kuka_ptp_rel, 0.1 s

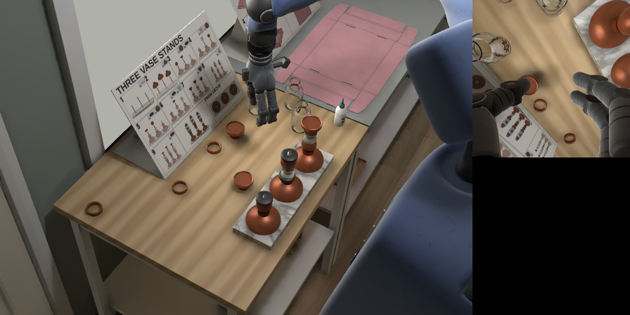R joints 110 38 -127 104 -63 10 -5, 761 -262 145, -1 0 -100, -93 37 1, 61, tips 0 -43 177, 15 41 178, -15 41 178. Torso joints 767. Base. Camera -178 660 1399, 50 -45 -74, -66 -75 1

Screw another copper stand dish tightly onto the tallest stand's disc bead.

PTP_REL {A1 -0.26, A2 -1.27, A3 -0.86, A4 -1.64, A5 1.06, A6 0.52, A7 -9.66}
GRIP(61.4)
